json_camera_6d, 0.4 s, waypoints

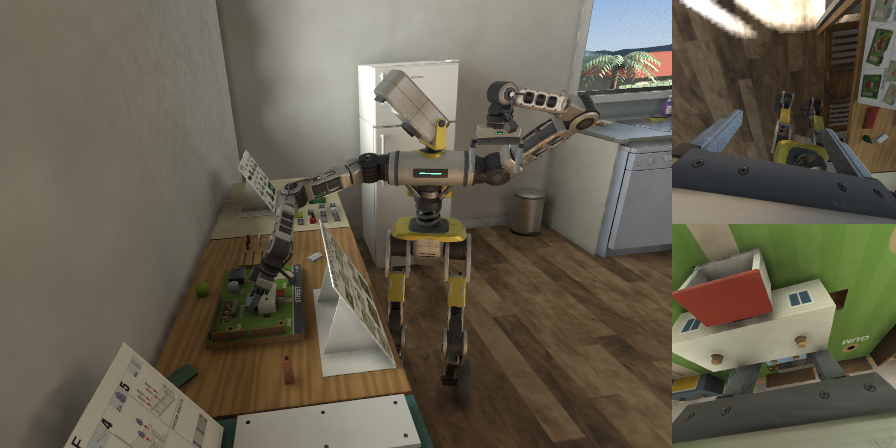R -268 249 1295, -46 84 30, 10 38 -92, 64. L 459 -161 1171, 5 92 39, -97 -4 23, 110. Base. Camera 1540, -5 -92 -39
{"right": {"position": [-0.268, 0.249, 1.295], "rotation": [0.881, 0.394, 0.262, 0.102, 0.382, -0.918], "gripper": 0.064}, "left": {"position": [0.459, -0.161, 1.171], "rotation": [-0.226, 0.390, -0.893, -0.973, -0.040, 0.228], "gripper": 0.110}, "base": [0.000, 0.000, 0.000]}

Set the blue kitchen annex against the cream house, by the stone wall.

{"right": {"position": [-0.270, 0.221, 1.291], "rotation": [0.881, 0.395, 0.262, 0.102, 0.382, -0.919], "gripper": 0.064}, "left": {"position": [0.459, -0.161, 1.171], "rotation": [-0.226, 0.390, -0.893, -0.973, -0.040, 0.228], "gripper": 0.110}, "base": [0.000, 0.000, 0.000]}
